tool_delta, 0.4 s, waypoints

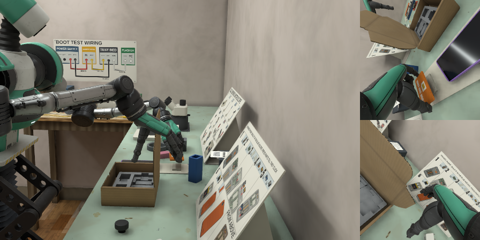R -58 328 992, -1 100 1, 97 1 25, 96, tips 15 -12 123, 21 106 124, 4 106 125, -13 107 122, -28 104 102. L -3 453 1400, 45 89 3, -6 0 100, 57, tips 15 3 125, 15 -93 126, 6 -45 63, -10 -42 56, -22 -42 51. Base. Camera 1285, 1 22 98, 100 -2 0

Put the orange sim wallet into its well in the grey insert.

R500500500t500500500 L533519417503500501485t500489501i501512501m500500500r500500500l500500500
